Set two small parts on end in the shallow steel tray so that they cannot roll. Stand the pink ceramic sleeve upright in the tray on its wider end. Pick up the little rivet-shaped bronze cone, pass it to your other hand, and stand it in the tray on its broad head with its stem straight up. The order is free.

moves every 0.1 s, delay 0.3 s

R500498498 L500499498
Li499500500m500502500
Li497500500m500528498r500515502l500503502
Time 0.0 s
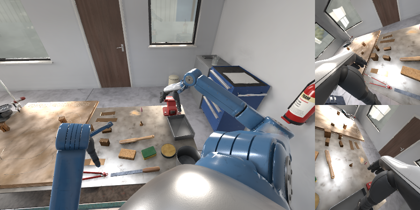C538 R522642433500600500425500567136t521485675i530648677m506649678r482650673l460647646e622611342 L416643338500600500575500433137t521515675i530351677m506351678r482350673l460353646e424659238

Li494500500m500561479r501559491l502531509
Li493500499m502575446r502583458l509576494
Lm503552441r503567425l510584454
Lm502521460r502528437l506550436
Lm501504485r501504469l501512453
Lm501501491r501500493l500498480
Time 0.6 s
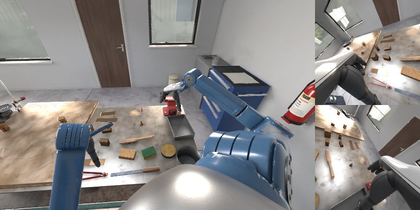C538 R522642433500600500425500566136t521485675i530648677m506649678r482650673l460647646e622611342 L416643338500600499575500434103t521516675i523355677m507428637r484430643l467416648e424659239

Lr500500497l501499494
Ri499500500m500497500 Lm500500496r500500498l501500497
Ri497500500m500473498r500485502l500497502 Ll501500498
Ri494500500m501438479r501441491l502469509
Ri493500499m502425446r502417458l509424494
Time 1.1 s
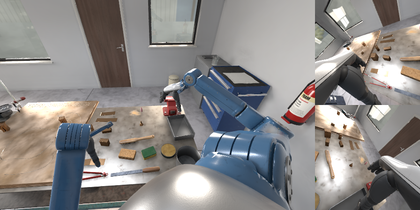C538 R522642433500600500425500566136t521485675i530648677m506649678r482650673l460647646e622611342 L416643338500600500575500433097t521516675i522357678m509438607r486443595l469445587e424659239

Rm503448440r503433425l510416454
Rm502480460r502472437l506450436
Rl501488453
Rm500499492r501500493l500502480
Ri500501500m500500494r500500497l501501494 Li500499500
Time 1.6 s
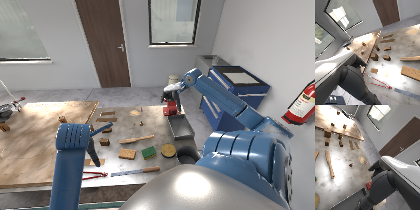C538 R522642433500600500425500567100t521484675i522644678m508566626r484561626l468566635e622611342 L416643338500600500575500433097t521516675i522357678m509438606r486443594l470445585e424659238

R498494500501498500500t500503501i500498500l501501496 L503497506502500499500t500497501i500502500e494495506
R494487501502494501500t500507501i500494500 L508493517504501497500t500493501i500506500e484489511
R490480503503491501500t500510501i500492500 L513490530506501494500t500490501i500508500e476481517
R488478504503490501500t500510501i500491500 L516487540507502492500t500490501i500509500e472476521
R488478504502489501500t500510500i500491500 L519486545509502491500t500490500i500509500e471473523
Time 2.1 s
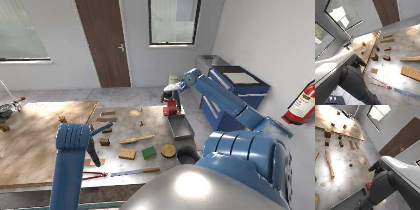C538 R521641434500600501424500565094t522486676i522641678m509562606r486557594l470555585e621610343 L417642340501600501575500433095t522514676i522359678m509438606r486443594l470445585e421658240

R489478503502489502500t500510500i500490500 L520485546510502490500t500490500i500510500e471471522
R489477503503490502500t500510500i500490500 L521484546511502490500t500490500i500510500e471469521
R489477503503490502500t499510500i499490500 L521484546511502490500t500490500i500510500e472468520
R489477503503490501500t500511500i500490500 L521485546511502490500t500489500i500510500e474467520
R489477503503489501500t500510500i500489500 L520485547511502490500t500490500i500511500e476465519
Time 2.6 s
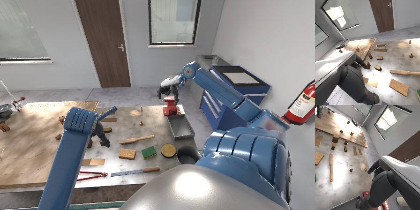C538 R515630436498600505413495549069t522504677i522625678m509562606r486557593l470556584e620604349 L427637363514598513573498431069t522496677i522375678m509438606r486443594l470445585e407644251

R489478504503489502500t500510500i500489500 L520485547511502490500t500490500i500511500e478463519
R489477504502490502500t500510500i500489500 L520485547511501490500t500490500i500511500e480462519
R489477504502490502500t500510500i500494500 L520485547511501489500t500490500i500505500e483461519
R489477503503490502500t500510500i500495500 L520484547511502489500t500491500i500504500e487460520
R489478503503490502500t500499500i500499500 L520485546511502490500t500499499i500505499m500500499l500500499e491459520
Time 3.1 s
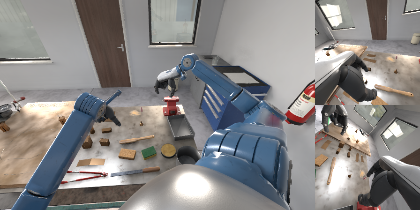C538 R509620439494599510405492531044t521520677i522608678m509562606r486557593l470556584e617597357 L438630389530592527570498428044t522480677i522392678m509438606r486443594l470445585e395625261

R489478503503490502500t500502499i500493499m500500498r500500499l500500499 L520485546512501490500t499501500i499502500l500499500e495459521
R489477503503490502500t500502500i499498500m500500499r500500501l501500500 L521485546512501490500t499498500e501459523
R489477503503489502500t500505500i499498500r500500501 L521485546511501490500t500497500i500501500e508460525
R489478504503489501500t500504500m500500501 L520486545510501491500t501492499i501507499m500500497r500499497l501500497e513460525
R489478504502490501500i500495499r500500499 L519486544510501491500t500499500i499500500m500500501r500499500l501500500e518461525
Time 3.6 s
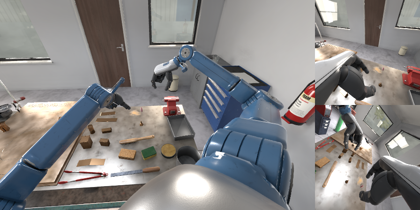C538 R503609442490599513402488513032t521528676i522600678m509562605r486557593l469556584e614587363 L450623414546580539567498426034t521473677i522398678m509438605r486443594l470444585e390603272

R490479503502491502500t500506499i501492499m500500497r500501497l500500497 L515488536509500493500i499498500r500500501e519467522
R492482501502492502500t499500500i500499500m500500501r500501500l500499500 L511490526507499495500e518475516
R495487499502495501500t500500501i500503500r500500501l500500501 L507493514505499497500i500499500e514483512
R497492498501497501500t500499501 L504494506e510488507
L501497500502499499500e507494505
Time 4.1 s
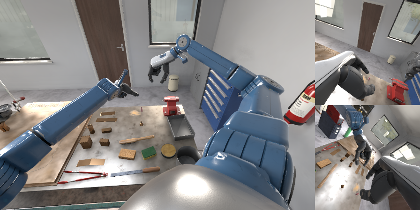C538 R497599445487598515401487496024t521534676i522596677m509561604r486557593l470556584e611574368 L459618436557567547565499424029t521469676i521399678m509439605r486443593l470444584e395587281

L501498498
hold
hold
hold
hold
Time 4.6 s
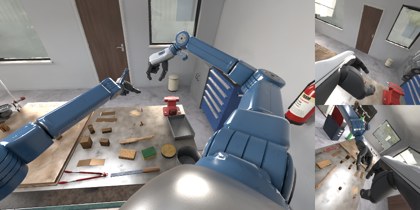C538 R496596446484598516402486490025t521534677i522599678m509561606r486557594l470556585e610569370 L461616441559563551565500424030t521469677i521398678m509438606r486443594l470444585e397581283

hold
R501497495 L500497496
R501496494 L500497495
hold
hold
hold
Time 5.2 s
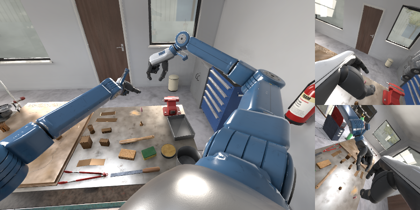C538 R496596445484598516402486490025t521534677i522599678m509561606r486557594l470556585e611570369 L461616440559563551566500424030t521469677i521398678m509438606r486443594l470444585e397581283

hold
R500500497 L500500498
R500503497e499497502 L500503498e506504504
R500508497e499502502 L500508498e506509504
R501513497e499507502 L501512498e507515504
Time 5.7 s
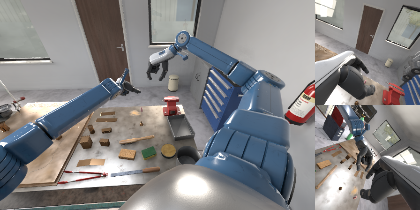C538 R496596445484598516402486490025t521534677i522599678m509561606r486557594l470556585e610570369 L461616440559563551565500424030t521469677i521398678m509438606r486443594l470444585e397581283

R501515497e499510501 L500515498e507518503
R501520497e499513501 L500520497e507521503
R500522497e499514501 L500523497e507522503
R500521497e499512501 L501521498e507521503
R500518497e499512502 L500518498e506520504
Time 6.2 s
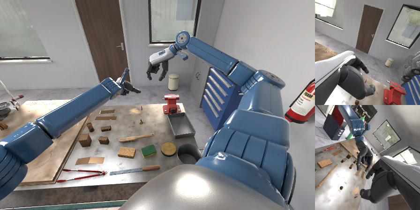C538 R496596445484598516402486490025t521534677i522599678m509561606r486557594l470556585e611569369 L461616440559563551565500424030t521469677i521398678m509438606r486443594l470444585e397581283

R501519497e499513502 L500519498e506521504
R501521497e499516502 L500521497e506523503
R500520497e499514502 L501520498e506522503
R500520497e499515502 L500521498e506522503
R501522497e499515502 L500522498e506523503
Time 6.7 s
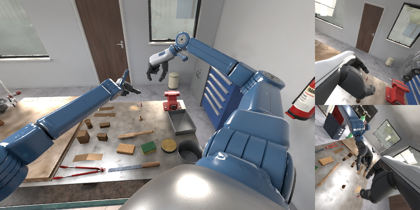C538 R496597445484598516402486490025t521534677i522599678m509561606r486557594l470556585e611571369 L461617440559563551565500424030t521469677i521398678m509438606r486443594l470444585e397582283

R501523497e499517501 L500522497e506524503
R500519497e499513502 L501518498e506521503
R500518497e499514502 L500519498e506521503
R501519497e499514502 L500519498e506522503
R501521498e499516502 L500521497e506523503
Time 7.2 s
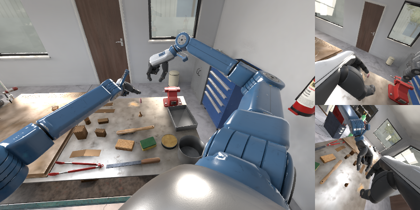C538 R496598445484598516402486490025t521534677i522599678m509561606r486557594l470556585e611570369 L461618440559563551565500424030t521469677i521398678m509438606r486443594l470444585e397581283

R500521498e499514502 L501520498e506522503
R500521498e499515502 L500522498e506523503
R500520497e499515502 L500520498e506522503
R501519497e499514501 L500519498e505521503
R501521497e499515501 L501521498e506522503
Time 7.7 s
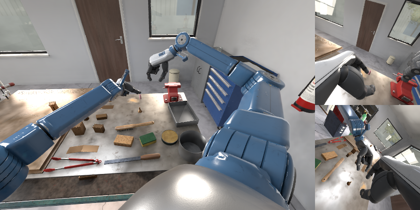C538 R496597445484597516402486490025t521534677i522599678m509561606r486557594l470556585e611570369 L461617440559563551565500424030t521469677i521398678m509438606r486443594l470444585e397581283

R501521497e499516502 L501521497e506523503
R500519498e499515502 L500520498e506522503
R500517498e499513502 L500518498e505520503
R500520497e499515502 L500520498e505522503
R500522497e499517501 L500522498e506524503
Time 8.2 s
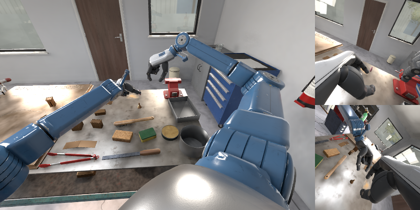C538 R496597445484597516402486490025t521534677i522599678m509561606r486557594l470556585e611570369 L461618440559563551565500424030t521469677i521398678m509438606r486443594l470444585e397581283

R501521497e499516501 L500521498e506522503
R501517498e499513501 L501517498e505519503
R501519497e499514501 L501519498e505521503
R500521497e499516502 L500521498e505523503
R500520498e499516502 L500520498e505523503
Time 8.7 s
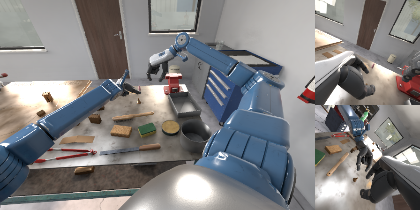C538 R496597445484598516402486490025t521534677i522599678m509561606r486557594l470556585e611571369 L461618440559563551565500424030t521469677i521398678m509438606r486443594l470444585e397582283

R500515499e498513502 L500515498e504520503
R500511498e499509502 L500510498e505515503
R500506497 L500506498
hold
R501500497
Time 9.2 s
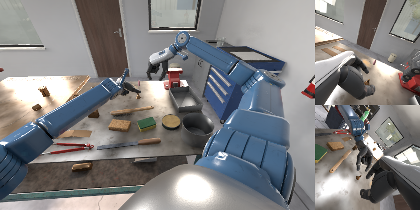C538 R496595445484598516402486490025t521534677i522599678m509561606r486557594l470556585e610569370 L461616440559563551566500424030t521469677i521398678m509438606r486443594l470444585e397581284

hold
hold
hold
L501502502t500498500i500501500
L501506506500501501500t500495500i500504500
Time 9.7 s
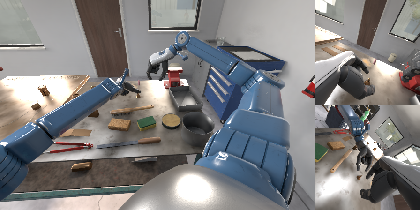C538 R496596445484598516402486490025t521534677i522599678m509561606r486557594l470556585e610570370 L461616440559563551565500424030t521469677i521398678m509438606r486443594l470444585e397582284

L502512510t500495500i500505500
L501515511t500495500i500505500
L502518510t500496500i500505500
L500518509t500496500i500505500
L501515506t500496500i500505500
